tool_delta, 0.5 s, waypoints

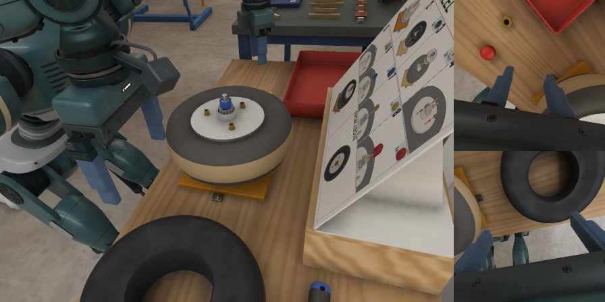R -144 262 302, 0 100 -1, -30 -1 -95, 110. L 46 355 781, 0 100 0, 26 0 -97, 44. Base. Camera 529, -7 65 76, 100 10 0

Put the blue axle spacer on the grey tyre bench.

R500500500 L387654439500500538500 B500500500
